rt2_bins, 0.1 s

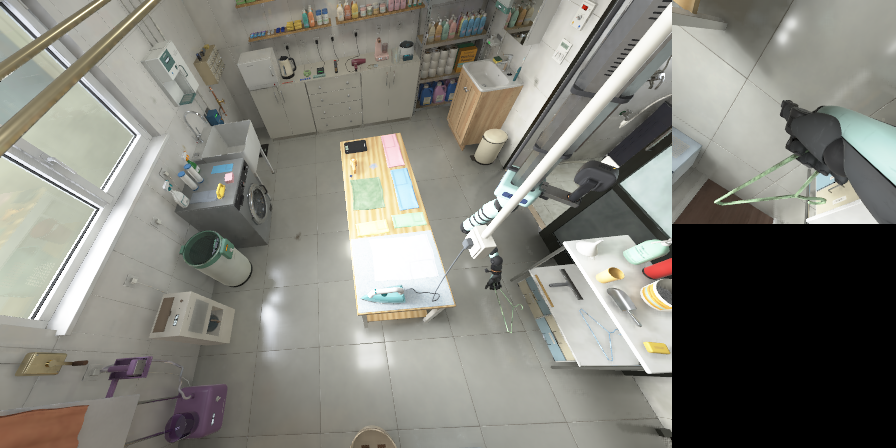R 293 -194 544, 67 -73 -14, -10 11 -99, 0, tips 54 100 78, 22 53 78, 5 52 81, -12 52 76, -29 49 72. Base. Camera -141 -1134 2382, -42 33 -84, 77 62 -14

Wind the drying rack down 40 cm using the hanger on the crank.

0 128 128 136 128 128 128 255 128 128 128 128 128 128 128 128 128 128 128 128 128 128 128 128 128 128
